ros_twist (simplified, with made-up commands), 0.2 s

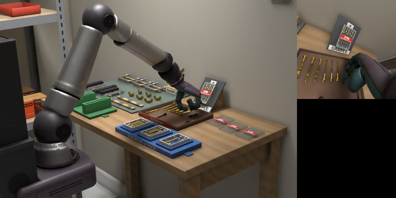R 646 28 20, -4 3 -100, 90 -43 -5, 1, tips 17 35 107, 18 59 108, 7 43 74, -10 40 66, -21 39 59. Base. Camera -537 -1192 653, 60 74 -32, 77 -64 -4

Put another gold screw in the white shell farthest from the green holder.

twist: {linear: {x: -0.017, y: 0.048, z: 0.001}, angular: {x: 0.13, y: 0.09, z: -1.53}}
gripper: {position: 0.001}
thumb: {thumb_x: 0.000, thumb_y: 0.000, thumb_z: 0.000}
index: {index_x: 0.000, index_y: 0.000, index_z: 0.000}
middle: {middle_x: 0.000, middle_y: 0.000, middle_z: 0.000}
ring: {ring_x: 0.000, ring_y: 0.000, ring_z: 0.000}
little: {little_x: 0.000, little_y: 0.000, little_z: 0.000}
cmd_vel: {linear: {x: 0.000, y: 0.000}, angular: {z: 0.00}}
